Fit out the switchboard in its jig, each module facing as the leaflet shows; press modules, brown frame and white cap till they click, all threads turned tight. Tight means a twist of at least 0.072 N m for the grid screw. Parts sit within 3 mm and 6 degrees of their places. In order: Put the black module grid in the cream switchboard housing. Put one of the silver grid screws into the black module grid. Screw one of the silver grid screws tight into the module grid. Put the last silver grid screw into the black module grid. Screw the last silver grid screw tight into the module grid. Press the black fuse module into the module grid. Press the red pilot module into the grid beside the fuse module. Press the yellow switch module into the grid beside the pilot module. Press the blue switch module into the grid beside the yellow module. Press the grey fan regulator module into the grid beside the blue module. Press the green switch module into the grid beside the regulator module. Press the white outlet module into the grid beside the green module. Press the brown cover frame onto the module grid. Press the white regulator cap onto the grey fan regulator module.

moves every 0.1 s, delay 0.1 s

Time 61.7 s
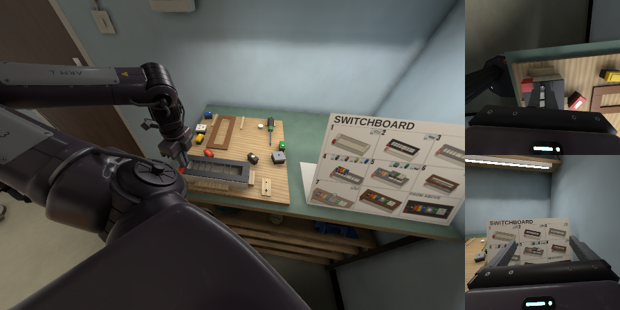C547 R613549272536507593593489465110e578610175 L457603341500600500534500594008e404513293 E550547

L499501499500504500500
L499501499500523500500
L499501499500544500500
L499501499500553500500
L500501499500554500500
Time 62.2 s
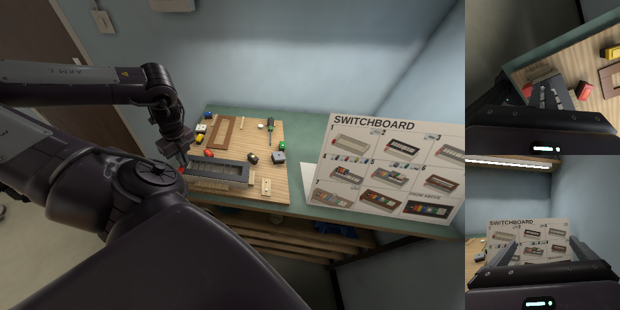C547 R613549272536507593593489465110e578610175 L457603341500600500571500570008e404512293 E550547

L500501500500554500500
L500501500500554500500
L500501500500555500500
L500501499500555500500e501499501
L500501499500554500500e496509503
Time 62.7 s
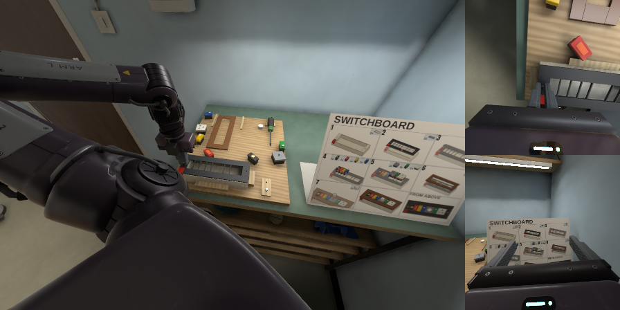C547 R613549272536507593593489465110e578610175 L457603341500600500597500477008e407508292 E550547

L500501499500554500500
L500501499500554500500
L500501499500554500500e503496502
L500501499500555500500e498504503
L500501499500555500500e496508504
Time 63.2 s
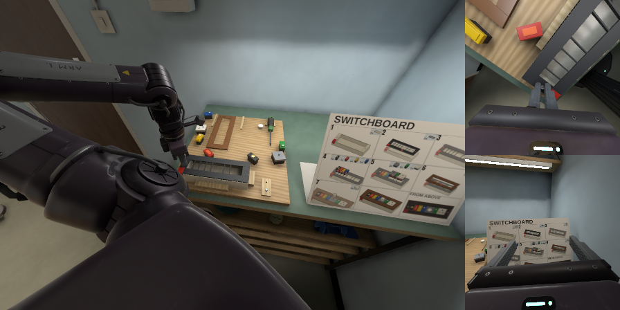C547 R613549272536507593593489465110e579610175 L457603341500600500532500405008e407508292 E550547

L500501499500554500500
L500501499500554500500
L500501499500554500500
L500501499500551500500
L500501499500532500500
